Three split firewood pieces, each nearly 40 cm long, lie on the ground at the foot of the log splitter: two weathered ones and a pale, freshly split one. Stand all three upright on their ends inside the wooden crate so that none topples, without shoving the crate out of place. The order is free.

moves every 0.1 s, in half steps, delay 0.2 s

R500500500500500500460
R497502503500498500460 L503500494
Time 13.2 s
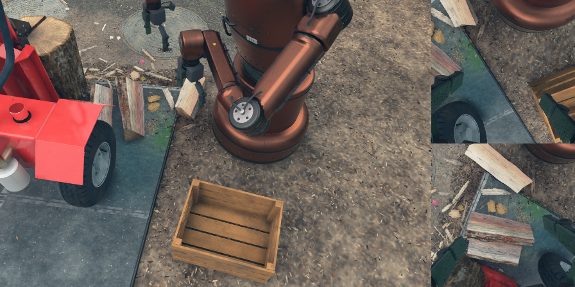C555 R448737556500600500562500421138e453611623 L491738474500600500562500421138e539677399

R490508508500494503460 L506498487500502500500
R479516514500488503460 L514498470500504503500
R468528523499480504460 L522498449500506503500
R460534529500476506460 L531500425499508504500
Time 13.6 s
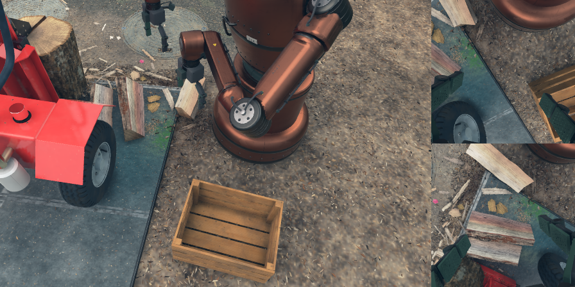C555 R447738556499600500563500423123e453611623 L492738473500600500561500421138e539677398

R458538532500474506460 L537498403499510504500
R455538532500474506460 L542498389499512504500e588458418
R455538532500474506500 L546498382499512504500e598448419
R455538532500474508500 L547498380499514504500e604442424
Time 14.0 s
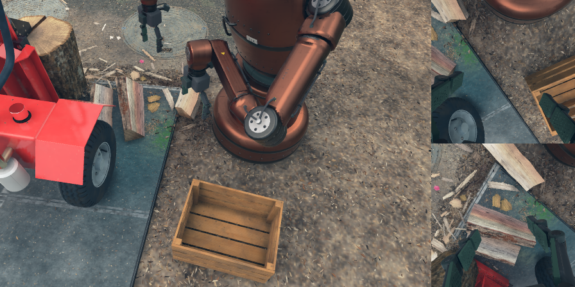C555 R440744561497600500574502433087e454614624 L497737459497600500557501418138e549674389

R455538532500474508500 L547498380499514504500e610440433
R456538533500472508500 L547496380497514506500e612436440
R455538532500472506500 L551498382497512506500
R458538532500474506500 L554496384497514506500
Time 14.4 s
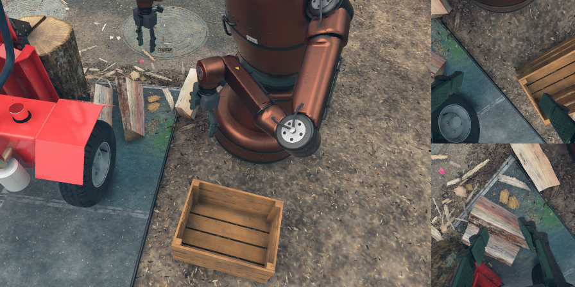C555 R432751567493600499584505446060e455618625 L505737437494600500549503413138e568664374

R455538532500474506500 L557496384499514504500
R455538532499474507500 L561492385497516506500
R455538532499474507500 L566492389497516506500
R455538532500474508500 L571490392497516506500e609404494
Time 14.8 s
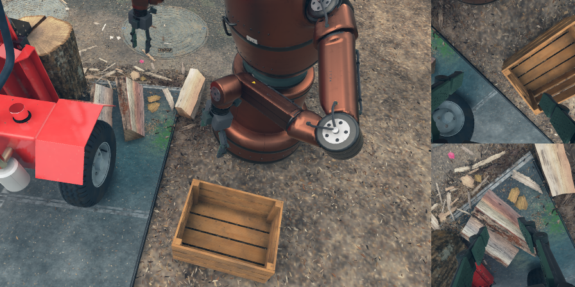C555 R424758573490599497592508461060e455623626 L515737416490600500541504409138e589652366

R456538530502474507500 L573490393499516507500e603400502
R455538532502472507500 L574488395499518507500e598400511
R455538532500472506500 L577490397498518509500e591400518
R455536532499474507500 L579488399498518509500
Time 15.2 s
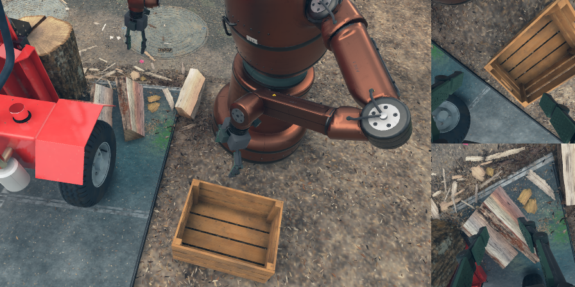C555 R415765579487599495597512477060e456628626 L527735397486599500531504405138e610635364

R455538532499474507500 L583486403498518509500
R456538533502474507500 L585484404499520507500
R455538532502472507500 L588484407496520507500
R456538530502474507500 L592484411496520507500
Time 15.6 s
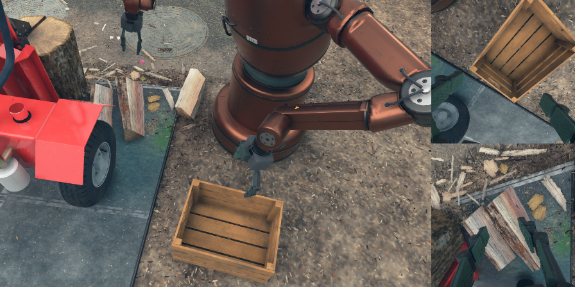C555 R407772584484598492599515493060e455633625 L542733379481598501519505402138e625617368

R455538532499474507500 L594484415498520509500
R455538532499474507500 L598482419499518507500
R455538532500474506500 L601482425499518507500
R455538532502474507500 L606482431497518506500
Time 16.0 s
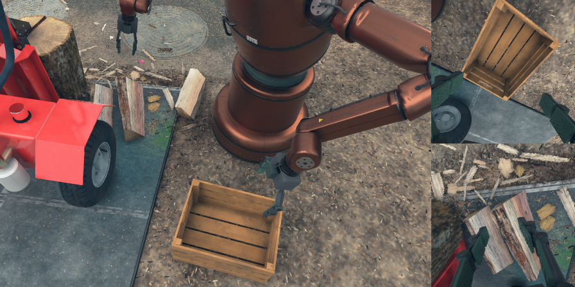C555 R399779590482598489598519510060e454639623 L558730363476597503507504400138e635603375

R456538530502474507500 L612480437497518506500
R462532527500476506500 L616480444497518506500
R468522520502482504500 L617478449497518506500
R479512514502490504500 L617480455499518507500
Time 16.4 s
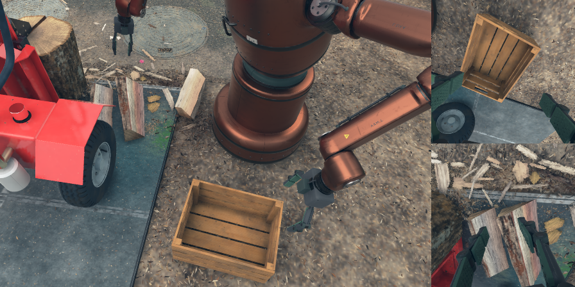C555 R392787596480597486594523526060e449644617 L578727350472596504496503400138e639593381

R492506509501496501500 L618478459500518506500
R496502504 L616478462500516506500
L614478464500516506500
L605482465500516506500
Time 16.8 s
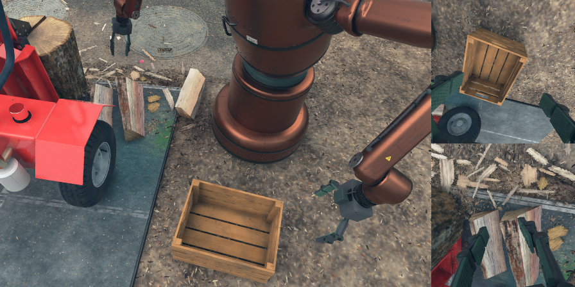C555 R388789598479597485592525532060e446647612 L599723342468595506485502401138e642588385

L591484469499514504500
L567488477499510504500
L545490484499506501500
L525494490500504500500
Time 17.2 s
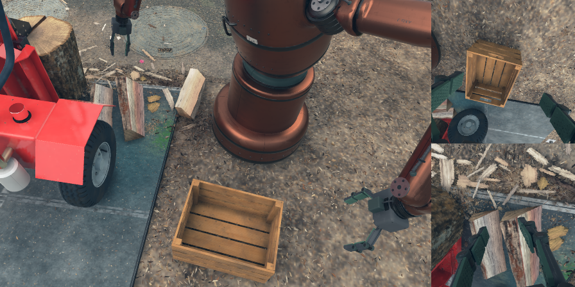C555 R388789598479597485592524532060e446647612 L617720335466594509476500403138e644589386

hold
L504500498
hold
hold
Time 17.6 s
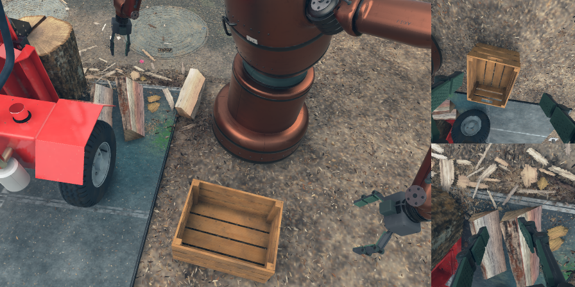C555 R388789598479597485592524532060e446647612 L622719334465593509474500403138e644590386

hold
R501506501 L500506500
R503520503501500499500e505522507 L500520500e496518496
R504538501e508542512 L501538501501500499500e487532494
R504556504e508560512 L499554501e478544488
R500564503e506568508 L499564501e474550481
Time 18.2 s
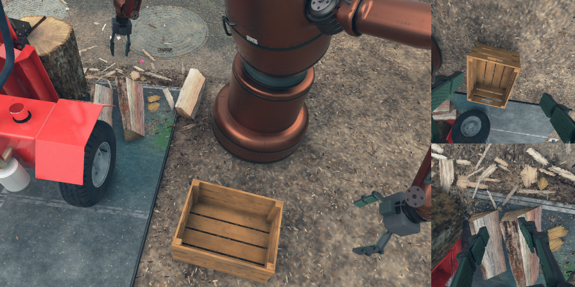C555 R388790598480597485592524532060e446648612 L622720334466593509474500403138e644591385

R500562503e503564503 L501560501e475550483
R500554500e497554500 L501554499e480546487
R500546500e494542500 L501544499e485542492
R499542499e492540500 L501542499e488540495
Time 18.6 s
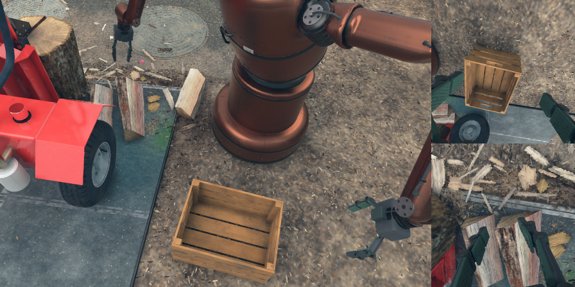C555 R389801599480597486592523532060e448660614 L622731334466594510474501403138e639599382

R500542500e492540500 L501544501e490542496
R496542499e490538499 L499544501e491542498
R494532497e489530501 L499534499499500501500e494538503
R496518496499500501500e490516502 Le499524507
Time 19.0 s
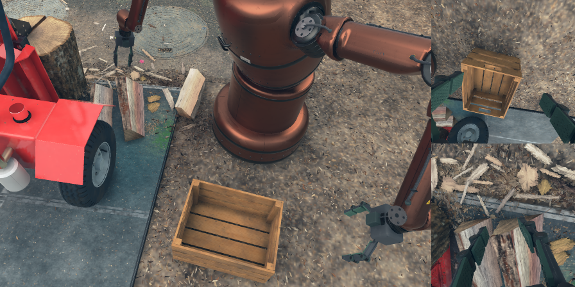C555 R389810599480597486592523532060e446668614 L622739334466594510474501403138e637607381

hold
L500498500
hold
hold
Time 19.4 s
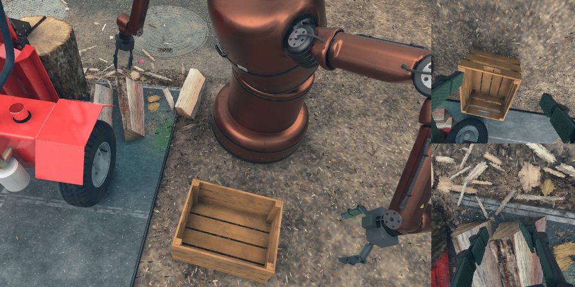C555 R388814598480597486592524532060e445671614 L622743333466593509474500403138e636612382

hold
R501510499
R501522496
R503546494500498500500
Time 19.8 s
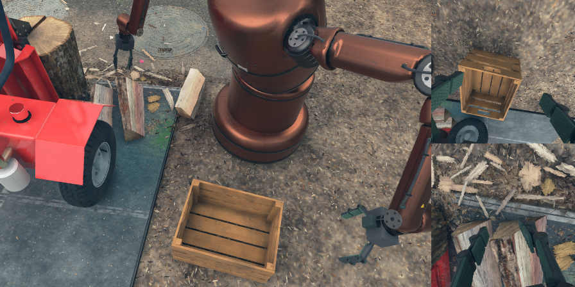C555 R388814598480597485592524532060e445671614 L622743334466593509474500403138e636612382

R501564493
R501576490
R499578489
R499576489
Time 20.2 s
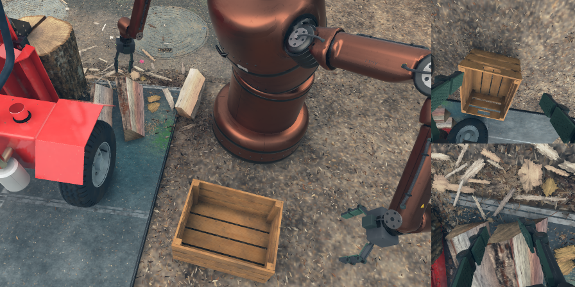C555 R388821597480597485591524532060e445678611 L622743334466593509474500403138e636612382

R501570487
R503550479
R507532471
R505514462501498501500e492506485
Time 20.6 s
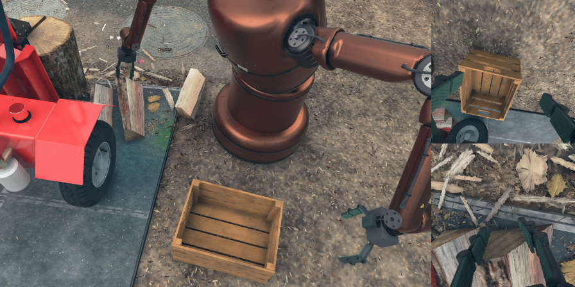C555 R389834594480597485591524533060e446692605 L622743334466593510474500403138e636612382

R509506454e497504494
R511502440500496500500e509508502
R516504414496492499500e520518505
R519504390493490499500e523524502
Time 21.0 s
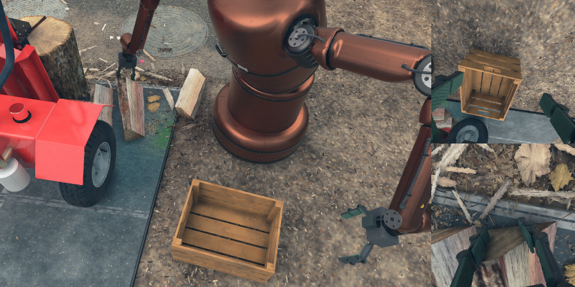C555 R389838591479597487591524533060e446695602 L622743334466593510474500403138e636612382

R519500382493490499500e518526498
R524500381493490499500e514522494
R523500383493488499500
R522500401494490500500
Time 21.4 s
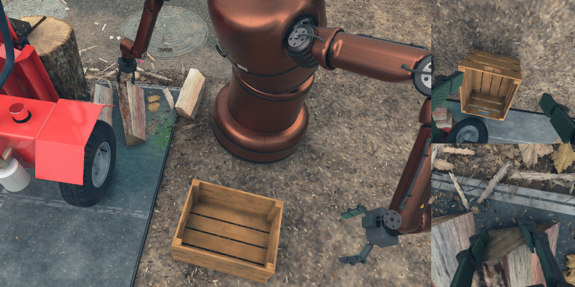C555 R391838580480597488590523536060e450699604 L622743334466593509474500403138e636612382

R521500406494490500500
R525500401494490500500 L497500500
R525500401494490500500
R527500400494490500500
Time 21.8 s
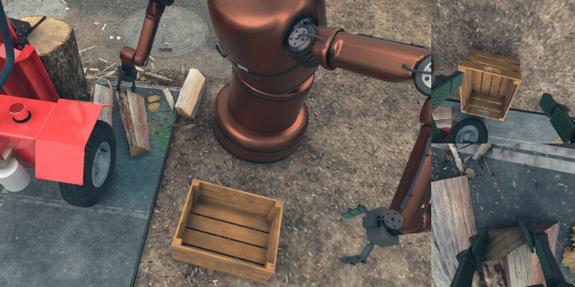C555 R394838563481597486589523540060e452703602 L622743334466593509474500403138e636612382

R527500400496490499500
R528500404496490499500
R527500408494490497500
R523500424494490497500
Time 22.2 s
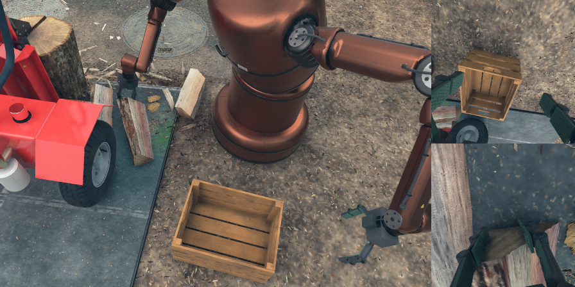C555 R398838549480597486587524543060e454707598 L622744334466593510474500403138e636612382

R524496427 L499498501
R519488444
R511478470
R505460486
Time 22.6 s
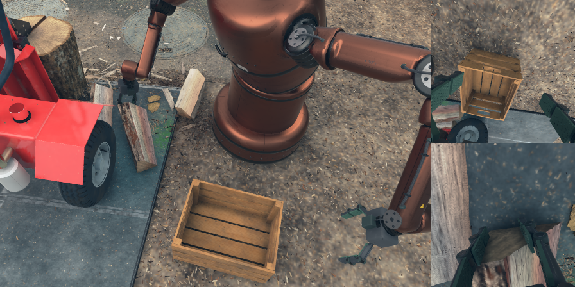C555 R400839539481597486586523546060e453710595 L622744334466593510474500403138e636612382

R501440496493496499515
R501414493 L500500500
R506396484496496499535
R518394462496498499500
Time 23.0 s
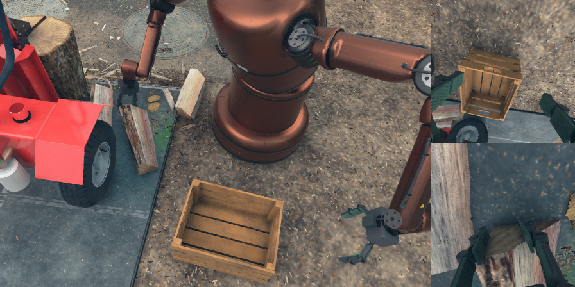C555 R401834537482597484585523546061e452707597 L622743334466593509474500403138e637612382

R531398436496500499539
R547418407493506496500 L500500500
R557452408496508496536
R565478399494510495500
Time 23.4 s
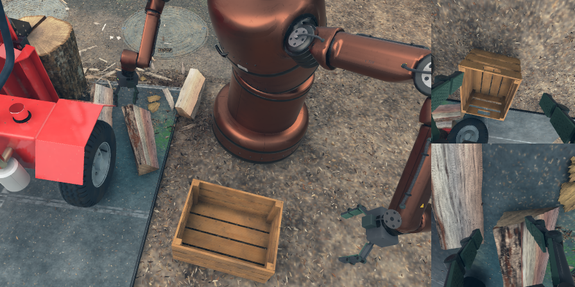C555 R403816531481597482584525547091e450697604 L622743334466593509474500403138e636612382

R567490396493510496530 L501498501
R565500397493508496500
R562508394493508496500
R557514393493504496500 L500500500
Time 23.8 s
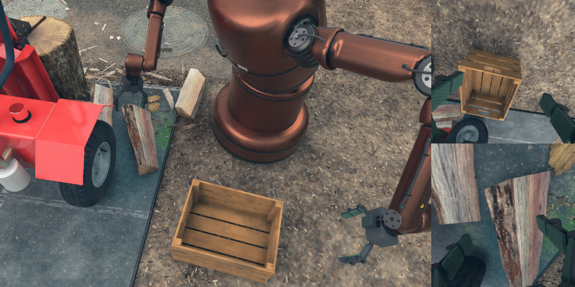C555 R414810514483596480588524541126e451703601 L622744334466593510474500403138e636612382

R552520390494502497500
R545524395496500499500
R542528398
R536524413497498500500
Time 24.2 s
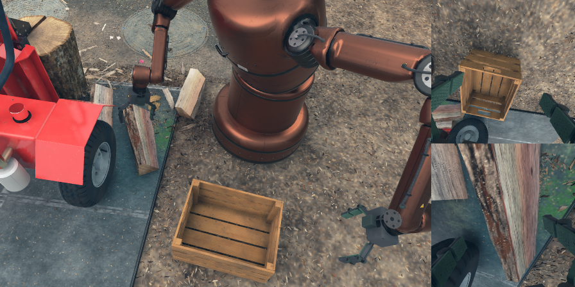C555 R424813495484596477590524537138e455715590 L622744334466593510474500403138e636612382

R531520428
R520514451
R514508467
R508504485499500499500
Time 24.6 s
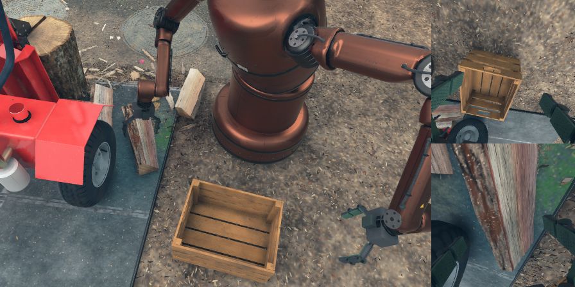C555 R431817478484596475589524538138e458724577 L622744334466593510474500403138e636612382

hold
hold
hold
hold
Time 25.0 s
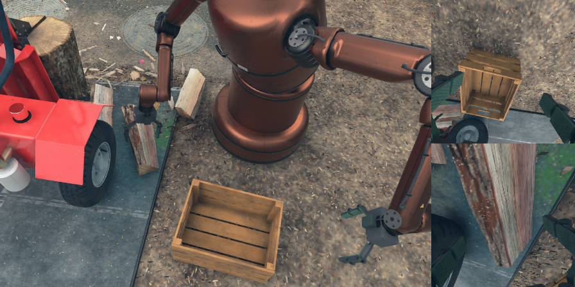C555 R433818474485596475589524538138e459726573 L622744334466593509474500403138e636612382

R499508499
R498520496500504500500
R497542492500508500500
R497558489500512500500
R498568490500512500500
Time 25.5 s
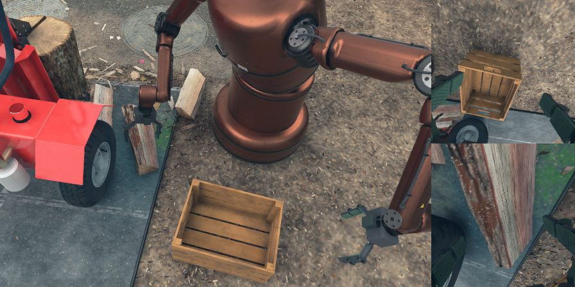C555 R433820474485596475590524537138e459726572 L622744334466593509474500403138e636612382

R500570494499510501500
R504568498
R511562502
R524544506503496500500
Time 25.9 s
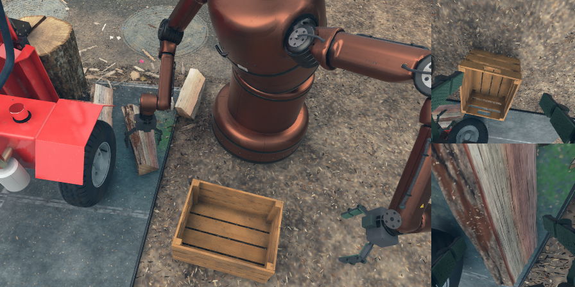C555 R432831472483596476592524531138e464731566 L622744334466593510474500403138e636612382

R540526509504492498500
R553512510507488498500
R573510512510482498500
R594510516514476499500
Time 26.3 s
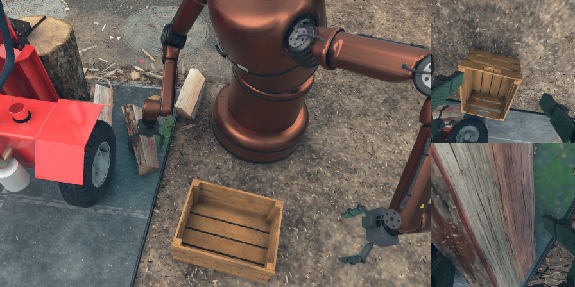C555 R434840473483596477592524532138e467733563 L622744334466593510474500403138e636612382

R609510521517472499500
R614508526518470501500 L500498500
R613510533518468501500
R608508539517468502500
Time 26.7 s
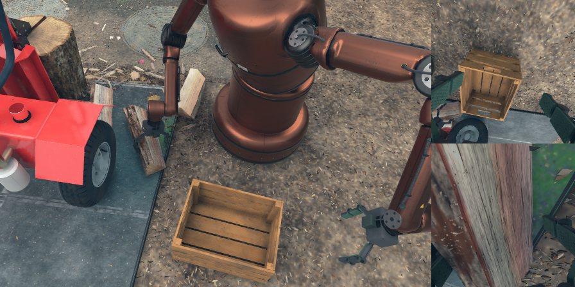C555 R444840474487597482587520545138e467733563 L622744334466593510474500403138e636612382

R603508545517468505500
R601510549519468503500
R590510552517472505500
R573510548513480504500 L501498501
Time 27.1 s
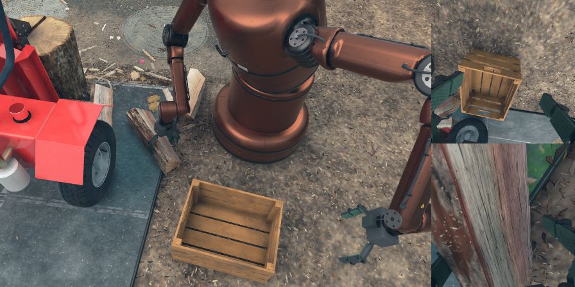C555 R459840478489599489577515562138e469734564 L622744334466593509474500403138e636612382

R560506538510486501500
R542498522508490500500
R533488508507494501500
R532470489507494507500 L500500500
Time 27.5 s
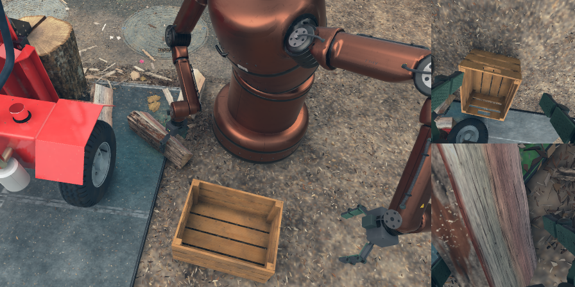C555 R470840484487599495566512574138e472735566 L622743334466593510474500403138e636612382

R538452473509492511500
R548448457515494519500
R551454450522498526500 L500500500
R560470449528502531500e562528378
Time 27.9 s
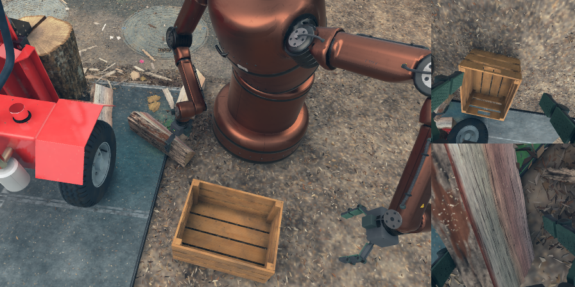C555 R476836483485599499562510577138e473736564 L622743334466593510474500403138e636612382

R559478451531504534500e572522368
R557486455531504534500
R556488459528504531500
R544488467522504526500
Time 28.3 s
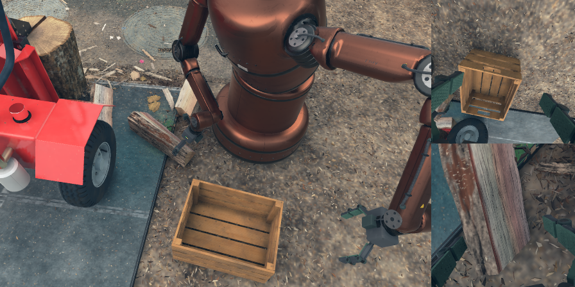C555 R485830474468594514561509579138e483740545 L622744334466593509474500403138e636612382

R532490477515504516500
R515494489508502510500
R507498495503500503500
hold
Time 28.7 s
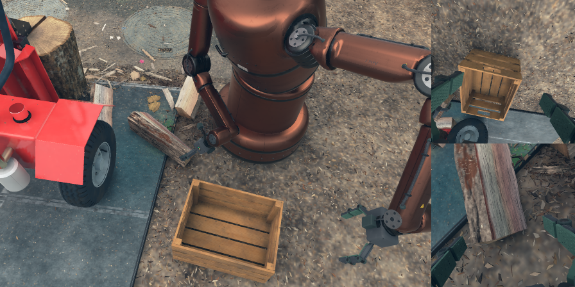C555 R494828468453584529561507579138e496740526 L622744334466593509474500403138e636612382

hold
hold
R497506500
R493516502
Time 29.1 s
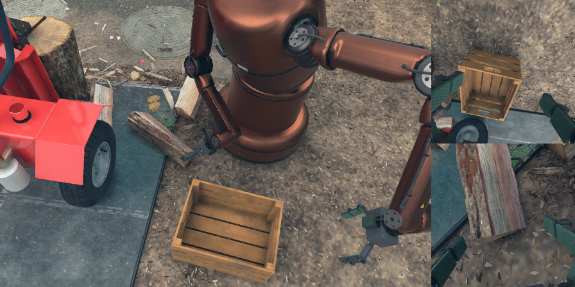C555 R494828467452583530561507579138e498740524 L622744334466593510474500403138e636612382

R486532501500502500500
R480546501
R478554504
R479558508500502500500
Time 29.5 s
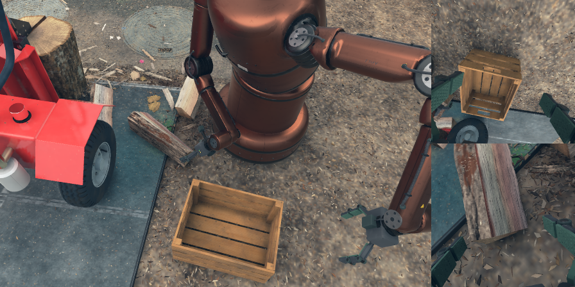C555 R493831467452582530562507578138e498740523 L622744334466593509474500403138e636612382

R485556508
R488552508
R488542510
R488534510
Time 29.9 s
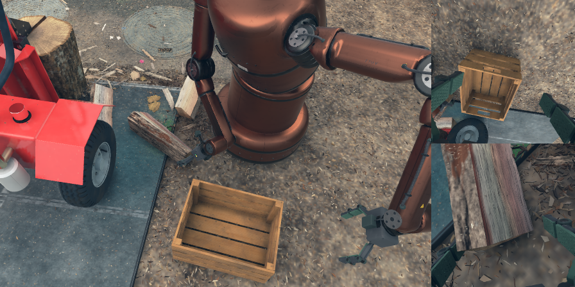C555 R489842468452582532563507578138e500739519 L622744334466593509474500403138e636612382

R485528513
R484526512
R486522512
R489518509
